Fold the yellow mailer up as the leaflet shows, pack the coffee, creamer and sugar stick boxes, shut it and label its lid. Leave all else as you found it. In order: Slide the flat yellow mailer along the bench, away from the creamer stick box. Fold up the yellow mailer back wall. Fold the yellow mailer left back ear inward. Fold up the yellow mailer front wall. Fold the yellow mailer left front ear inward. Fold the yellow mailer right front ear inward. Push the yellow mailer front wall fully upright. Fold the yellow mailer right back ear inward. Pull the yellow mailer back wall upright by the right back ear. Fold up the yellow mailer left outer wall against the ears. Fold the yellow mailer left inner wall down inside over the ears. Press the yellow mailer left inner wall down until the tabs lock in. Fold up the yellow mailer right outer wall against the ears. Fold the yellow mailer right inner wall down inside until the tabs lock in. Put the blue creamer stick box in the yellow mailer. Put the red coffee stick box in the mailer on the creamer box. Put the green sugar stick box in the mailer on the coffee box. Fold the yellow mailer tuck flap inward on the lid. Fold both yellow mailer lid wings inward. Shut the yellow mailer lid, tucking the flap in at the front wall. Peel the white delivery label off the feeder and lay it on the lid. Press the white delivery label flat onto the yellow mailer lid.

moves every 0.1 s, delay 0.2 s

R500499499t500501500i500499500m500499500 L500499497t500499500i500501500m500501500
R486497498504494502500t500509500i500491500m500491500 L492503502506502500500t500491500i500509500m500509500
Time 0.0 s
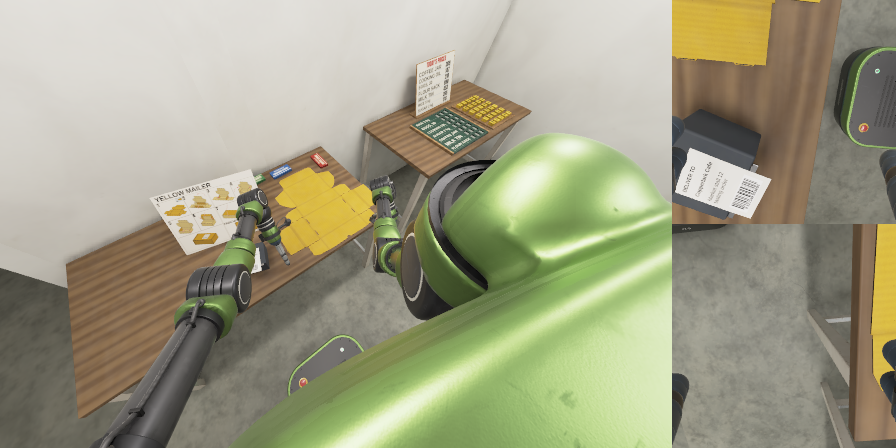C556 R554721390500600500440500580126t500425646i512574647m488574647e538646320 L441701354500600500560500420126t500575645i512426647m488426647e439617286 E463557

R465493498511484504500t500512500i500488500m500488500 L479509509514506501500t500488500i500512500m500512500
R446490496516476506500t500511500i500489500m500489500 L466513513521511502500t500489500i500511500m500511500
R437487496517473506500t500510499i500490499m500490499 L458514514524514503500t500489500i500511500m500511500
R434486496517473506500t500511500i500489500m500489500 L454512513525516504500t500489500i500511500m500511500
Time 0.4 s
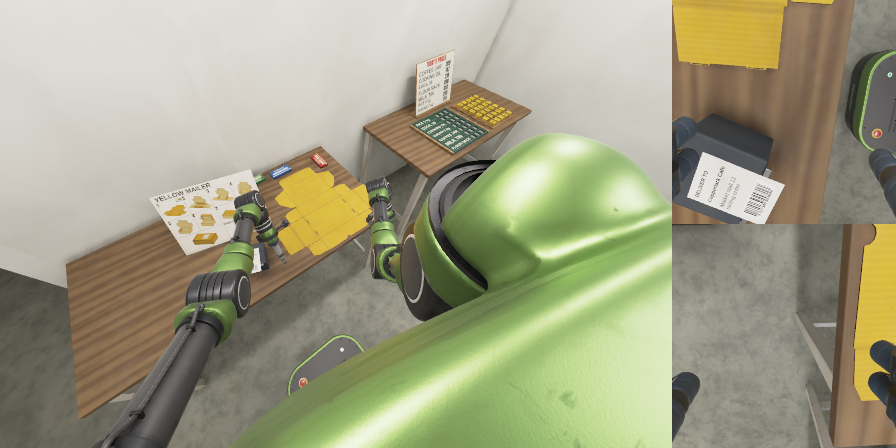C556 R547720390497600506432493573112t500435646i512564647m488564647e536648315 L436703356500600509556508418112t500566646i512436647m488436647e438620284 E463557

R434486497516474506500t500508500i500495500m500495500 L453510513525517506500t500492500i500506500m500506500
R435487497515474506500t500509501i500493501m500493501 L453508511524519508500t500492501i500506501m500506501
R435487497514475506500t500503500i500497500m500497500 L452505507523520510500t500498500i500503500m500503500
R435487497513475506500t500507500i500494500m500494500 L450502501522522513500t500493500i500506500m500506500
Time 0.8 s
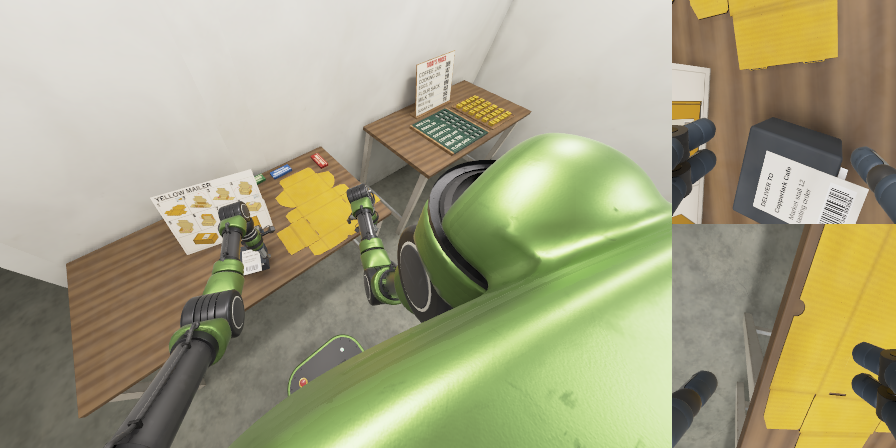C556 R525716390486596523414476545091t500446646i512554647m488554647e533653301 L421707363499593537539535415091t500554646i512446647m488446647e434629276 E463557

R434486497513475506500t500520498i500485499m500485499 L449499495521523515500t500480498i500515499m500515499
R434485497512475506500t500505500i500497500m500497500 L450496489519524518500t500497500i500503500m500503500
R434485497512476506500t500494500i500503500m500503500 L452493484516525520500t500505500i500497500m500497500
R434486497512476506500t500488500 L454491479513525521500t500511500i500493500m500493500
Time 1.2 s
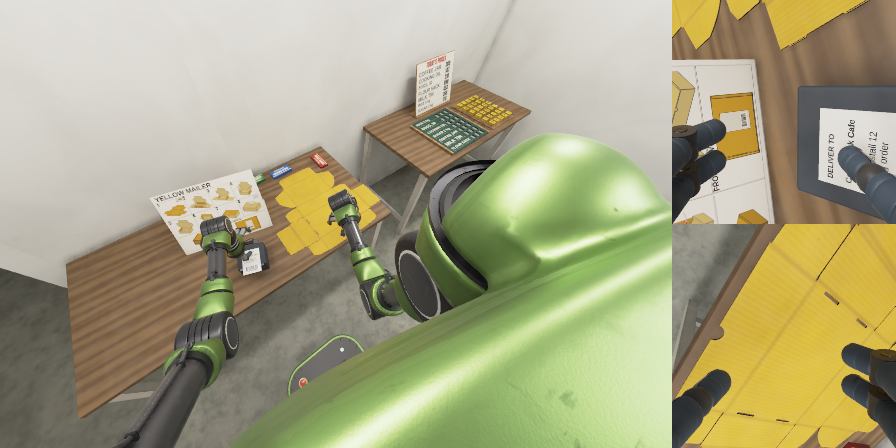C556 R502711390471591531407466514067t500459646i512544647m488544647e530655294 L404708364500580560510560420068t500541646i512456647m488456647e430637265 E463557

R434486498512476506500 L456490475510525523500
R435486498512476506500 L459490471508524524500
R435485499512476506500 L462489468505523524500
R435486498512476506500 L465488465503521524500
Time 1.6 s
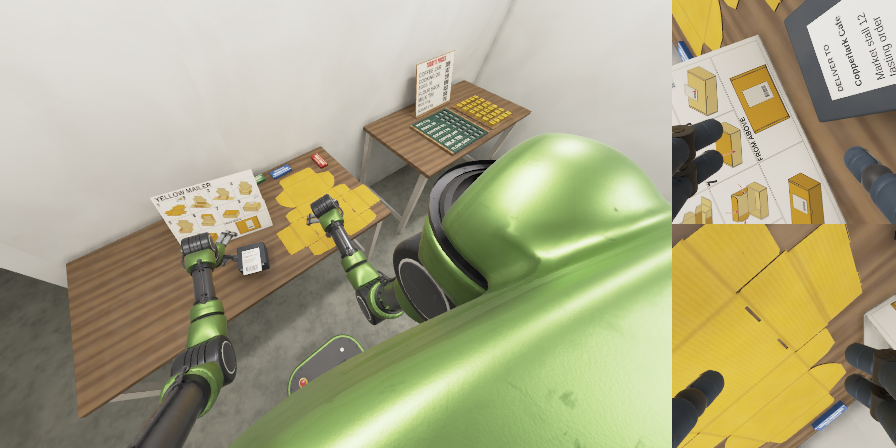C556 R479706390456584533410460482082t500450646i512549647m488549647e528655292 L388704358501570571471569433082t500550646i512451647m488451647e429645253 E463557

R435486498512476506500 L467487463500520525500
R435486498513476506500 L469488461498519525500
R435485499513476506500 L471487460497518525500
R449488499510481505500 L478490467497514520500
